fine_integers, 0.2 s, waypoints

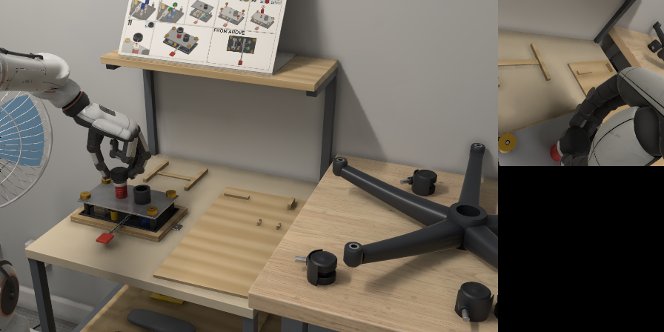R 560 68 128, 0 -1 -100, 67 -75 1, 38, tips 23 36 176, 34 95 178, 9 95 177, -15 61 80, -31 60 72. Base. Camera -494 -786 785, 81 39 -44, 43 -90 1
55997,6831,12810,29288,11158,-73,3770,2345,3588,17641,3401,9481,17789,865,9495,17749,-1472,6061,7965,-3144,5966,7243,0,0,0

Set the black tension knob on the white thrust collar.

55886,6564,12532,30581,6839,-299,2285,2050,5006,17340,3260,8764,17591,827,8715,17496,-1421,6036,7905,-3084,5963,7241,1,-3,1
